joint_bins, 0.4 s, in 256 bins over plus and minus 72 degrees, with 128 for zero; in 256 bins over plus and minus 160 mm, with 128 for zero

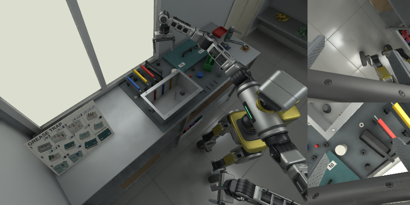R joints 117 63 -96 40 98 -115 -107, 428 -558 349, 1 24 -97, 100 -3 0, 110. L joints -14 112 20 124 110 -64 14, 382 290 262, 24 -19 -95, -43 -90 7, 110. Torso joints 470. Base. Camera 691 331 1219, -11 -50 -86, -98 20 1

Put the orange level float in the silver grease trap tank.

128 128 128 128 128 128 128 255 128 128 128 128 128 128 128 255 128 147 126 104
